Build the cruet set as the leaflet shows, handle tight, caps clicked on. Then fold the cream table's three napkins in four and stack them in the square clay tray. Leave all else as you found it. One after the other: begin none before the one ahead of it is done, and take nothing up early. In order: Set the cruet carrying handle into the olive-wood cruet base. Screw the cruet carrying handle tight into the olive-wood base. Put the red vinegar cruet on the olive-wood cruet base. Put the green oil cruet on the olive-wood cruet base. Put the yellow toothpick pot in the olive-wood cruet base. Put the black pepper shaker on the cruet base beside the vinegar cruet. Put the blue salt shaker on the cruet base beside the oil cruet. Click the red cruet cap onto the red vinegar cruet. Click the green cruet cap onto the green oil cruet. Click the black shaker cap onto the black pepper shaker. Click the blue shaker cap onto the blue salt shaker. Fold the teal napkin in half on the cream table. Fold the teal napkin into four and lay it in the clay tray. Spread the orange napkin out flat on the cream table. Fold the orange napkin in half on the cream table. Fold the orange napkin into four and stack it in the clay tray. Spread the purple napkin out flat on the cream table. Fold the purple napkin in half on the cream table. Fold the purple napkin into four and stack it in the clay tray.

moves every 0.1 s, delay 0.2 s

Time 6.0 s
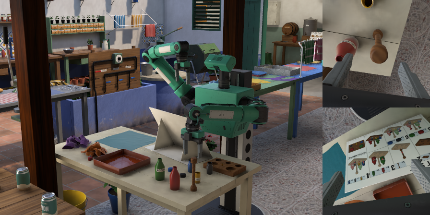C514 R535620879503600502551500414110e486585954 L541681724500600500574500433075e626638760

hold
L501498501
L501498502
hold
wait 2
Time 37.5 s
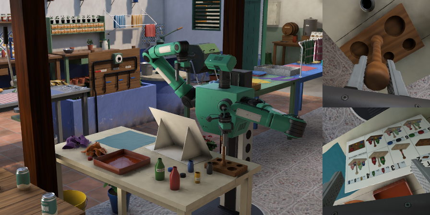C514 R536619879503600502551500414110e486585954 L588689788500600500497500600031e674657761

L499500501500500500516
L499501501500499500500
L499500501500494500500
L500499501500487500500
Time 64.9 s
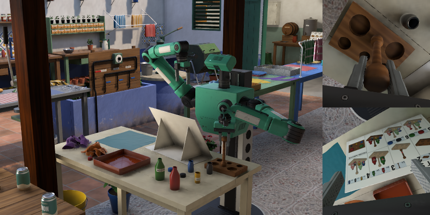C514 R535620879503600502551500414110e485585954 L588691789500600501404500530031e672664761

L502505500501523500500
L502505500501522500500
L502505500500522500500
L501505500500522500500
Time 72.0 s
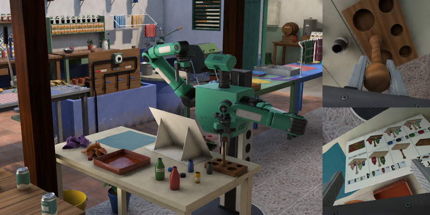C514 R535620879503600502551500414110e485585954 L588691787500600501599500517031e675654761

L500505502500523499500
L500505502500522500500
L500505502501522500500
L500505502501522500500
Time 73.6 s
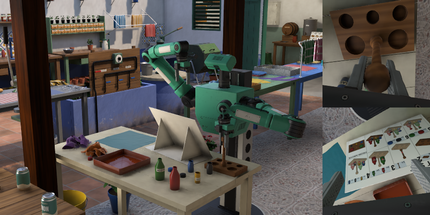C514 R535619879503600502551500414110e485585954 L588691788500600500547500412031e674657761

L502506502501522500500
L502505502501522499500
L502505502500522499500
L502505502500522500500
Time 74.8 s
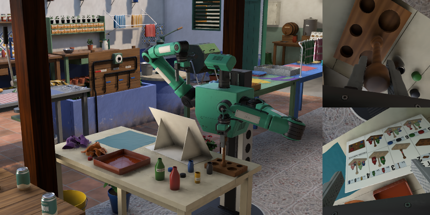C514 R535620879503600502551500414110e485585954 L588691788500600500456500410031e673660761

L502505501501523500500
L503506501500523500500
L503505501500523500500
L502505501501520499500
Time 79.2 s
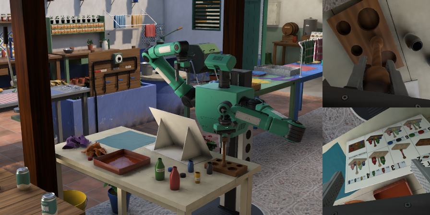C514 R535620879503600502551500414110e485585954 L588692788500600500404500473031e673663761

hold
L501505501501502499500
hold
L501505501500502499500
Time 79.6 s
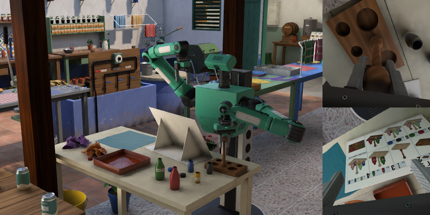C514 R535620879503600502551500414110e485585954 L588693788499600499403499476031e674663761

L501505501500503500500
L500505501500504500500
L501505501501504500500
L501505501501504499500
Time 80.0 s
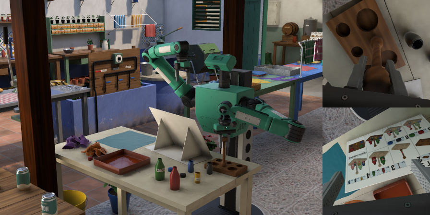C514 R535619879503600502551500414110e485585954 L588693788500600499402500478031e673663761

L501505501500505499500
L501505501500505500500
L501505501500504500500
L501505502501504500500
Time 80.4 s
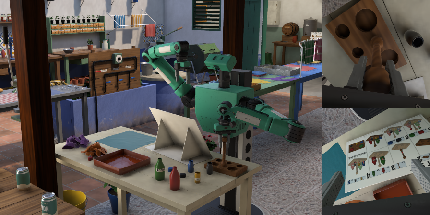C514 R535619879503600502551500414110e485585954 L588693788500600500401500483031e673663761

hold
hold
L500499501500500500510
L500500501
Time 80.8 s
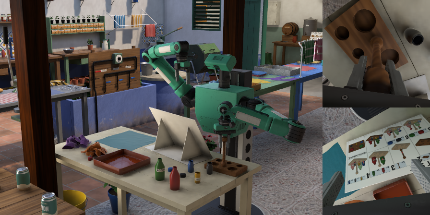C514 R535620879503600502551500414110e485585954 L588693788499600500401499488031e674663761

L501500501500501500500
hold
L501499502500501499500
L500501501
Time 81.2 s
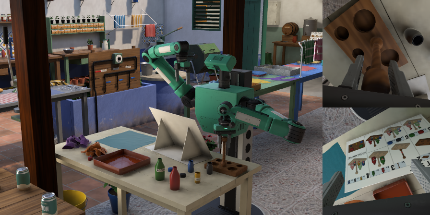C514 R535620878503600502551500414110e485585954 L588693788499600500401499488041e674663761

L500503501
L500504501
L500505501
L500505501
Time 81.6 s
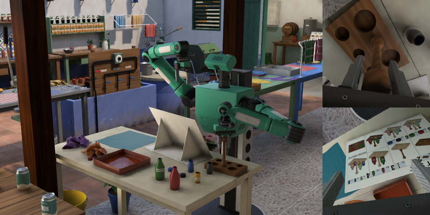C514 R535619879503600502551500414110e485585954 L588694788500600500401500489041e673664761

L501505501
L501504501
L500504501
L500505501
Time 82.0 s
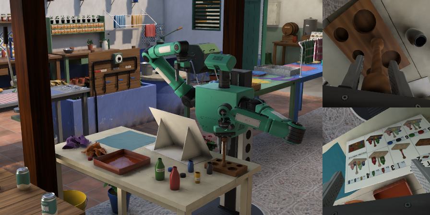C514 R535619879503600502551500414110e485585954 L588696788500600500401500489041e674665761

L500505501
L500504501
L500504501
L500499501
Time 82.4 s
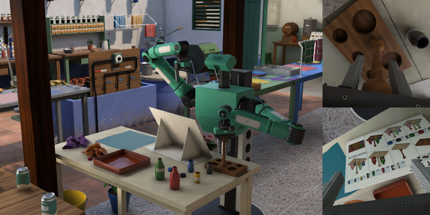C514 R535619879503600502551500414110e485585954 L588698788500600500401501489041e674665761

L501499501
hold
hold
hold
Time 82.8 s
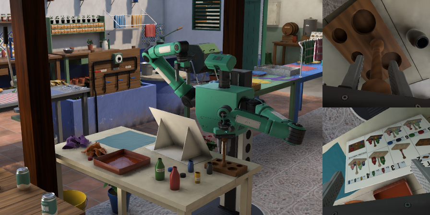C514 R535620878503600502551500414110e485585954 L588699788500600500401500489041e674666761

hold
L500500501
L500502501
L500505501
L501507501
L501508501500500500500
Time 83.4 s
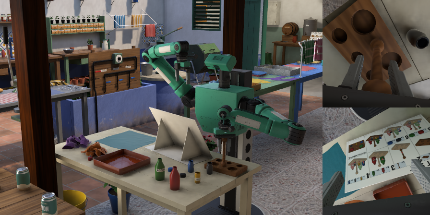C514 R535619879503600502551500414110e485585954 L588699788500600500401500489041e674666761

hold
L501509501500500499460
hold
hold
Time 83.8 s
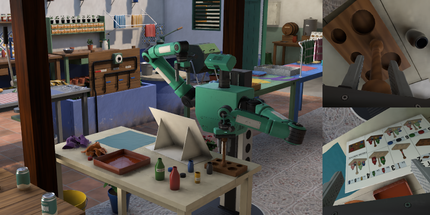C514 R535620879503600502551500414110e485585954 L588699788499600499401499489039e675666761

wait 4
L501508502
hold
L501509502501502500500
L501509502501504500500
L501509502501506499500
L501509501500507499500
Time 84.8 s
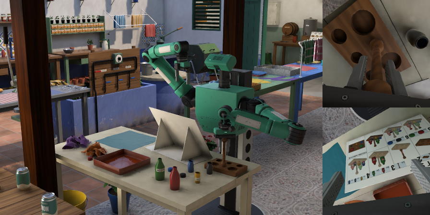C514 R535620879503600502551500414110e485585954 L588699788499600500401499489031e675666761

L501509501500506499500
hold
L501509502500504499500
hold
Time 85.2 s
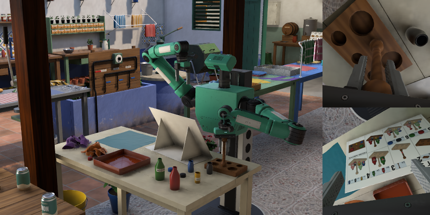C514 R535620879503600502551500414110e485585954 L588699788499600500400499495031e675666761

L501509502501504499500
L501509502501504499500
L501509501500504499500
L501509501500504499500
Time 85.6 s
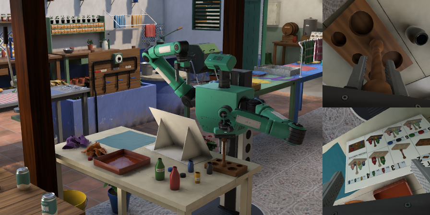C514 R535620879503600502551500414110e485585954 L588699788499600500400499497031e675666761

L501509501500504499500
hold
L501510502501504499500
L501509502501504499500
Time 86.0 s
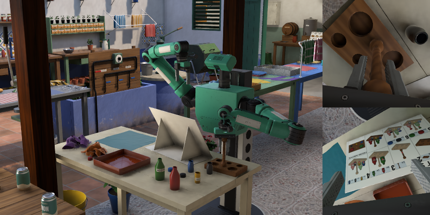C514 R535619879503600502551500414110e485585954 L588699788499600499400499500031e675666761

L501509501500505499500
L501509501500506499500
L501509502500506499500
L501509502501505499500
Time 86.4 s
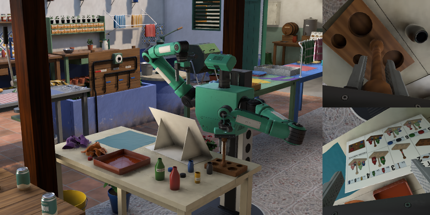C514 R535619879503600502551500414110e485585954 L588699788499600499400499503031e675666761

L501510501500504499500
L501510501500504499500
L501509501
L501509502501504499500
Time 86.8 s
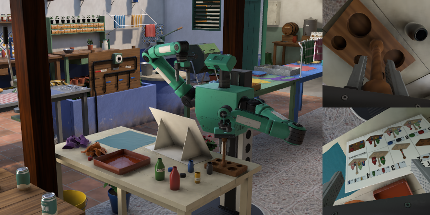C514 R535619879503600502551500414110e485585954 L588699788499600499400499507031e675666761

L501509502501505499500
L501509501500506499500
L501510501500507499500
L501509501501507499500
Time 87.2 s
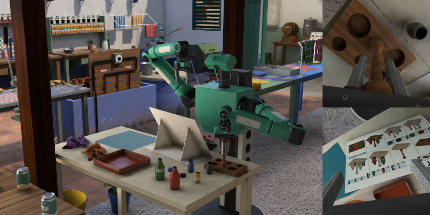C514 R535619879503600502551500414110e485585954 L588699788499600500401499511031e675666761

L501509501500507499500
L501509501500506499500
hold
L501509502500503499500
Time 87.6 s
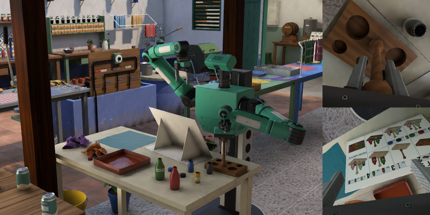C514 R535619879503600502551500414110e485585954 L588699788499600500402499518031e675666761

hold
hold
L500500500500500500520
hold
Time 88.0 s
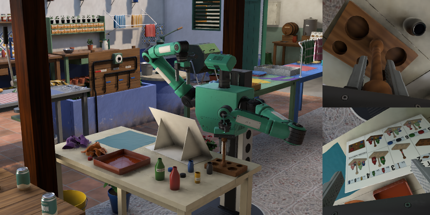C514 R535619879503600502551500414110e485585954 L588699788499600500402499520031e675666761

hold
hold
L501500502
L501501502500501500500
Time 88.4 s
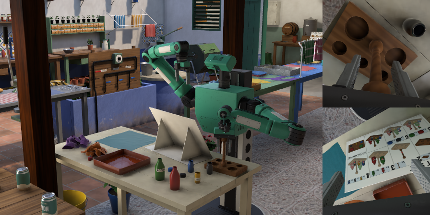C514 R535619878503600502551500414110e485585954 L588699788499600500402499520051e675666761

L501499502500502499500
L501491502
L501480502
L500466501e497478497
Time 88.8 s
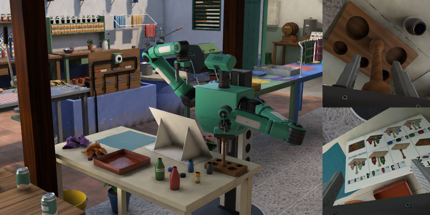C514 R535619879503600502551500414110e485585954 L588698788500600500402500522051e674666761

Re500500499 L499456500e496465498
L496451498500499500500e494456499
L493455495500497500500e491461500
L486469490500491500500e488469500
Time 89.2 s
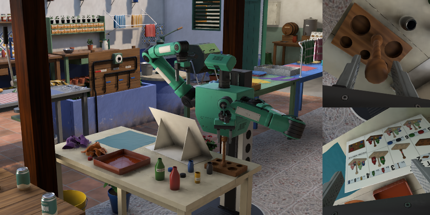C514 R535619878503600502551500414110e485585954 L588684788500600500402500522051e673658761

L482486487500487500500e486481499
L487496491500490500500
hold
hold
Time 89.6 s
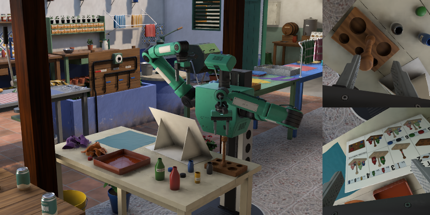C514 R535619879503600502551500414110e485585954 L582673784500600500400500509051e669644760

L501499501
hold
L499499500500499500500
L496498498500497500500
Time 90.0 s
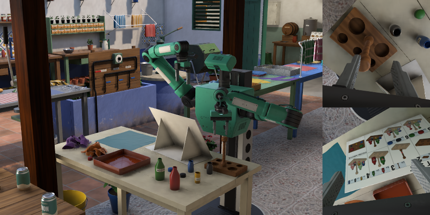C514 R536619879503600502551500414110e485584954 L582673783500600500400500507051e668644760

L491497494500495500500
L484498488500490500500
L479499484499485500500
L475500482499482500500
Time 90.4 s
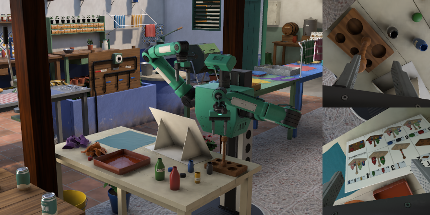C514 R535619879503600502551500414110e485584954 L580672782500600500400500503051e666644760

L473499480499481500500
L473499479500482500500
L473499479499482500500e477494499
L473500479499481501500
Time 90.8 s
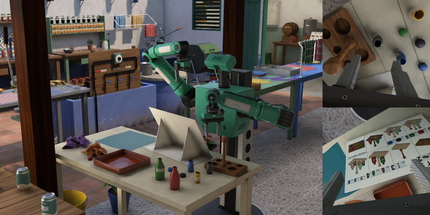C514 R535620878503600502551500414110e485584954 L569672773501600500403501476051e658643758

L473499479499481501500
L473499479499481500500
L472500479499482500500
L473501479499482501500
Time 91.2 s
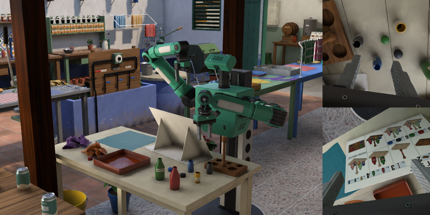C514 R535619879503600502551500414110e485585954 L557672763500600500413500451051e648641758

L473502479499481501500e474498502
L470504476499481500500e470497504
L467507473499481500500e464499505
L464510470499481500500e460502507
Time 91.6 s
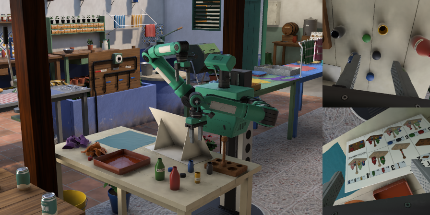C514 R535619879503600502551500414110e485584954 L546673754500600500429500429051e638641758

L463511468499482501500e458502509
L463513468499482501500e455503512
L465514469499482501497e453506514
L471516475499485501500e459506514
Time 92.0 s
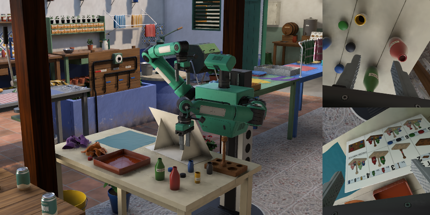C514 R535620879503600502551500414110e485584954 L531677740500600500451500413051e622641761

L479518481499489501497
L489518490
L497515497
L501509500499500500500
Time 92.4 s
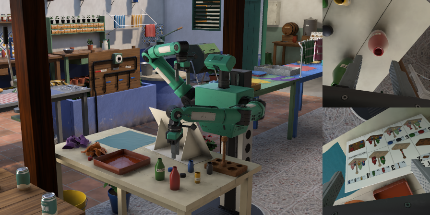C514 R535620879503600502551500414110e486585954 L520685730500600500469501405045e606643766

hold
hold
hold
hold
